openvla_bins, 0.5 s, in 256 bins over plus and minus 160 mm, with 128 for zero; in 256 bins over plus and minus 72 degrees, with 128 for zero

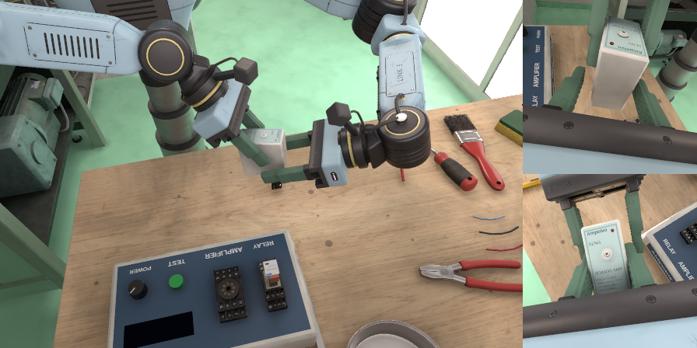R 4 -42 571, 62 59 51, -16 74 -66, 38. L 19 -22 589, -91 15 39, 17 -73 66, 62. Camera 1487, -4 -64 -77

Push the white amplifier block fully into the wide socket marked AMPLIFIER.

103 143 88 132 147 152 64 181 119 110 128 128 128 143
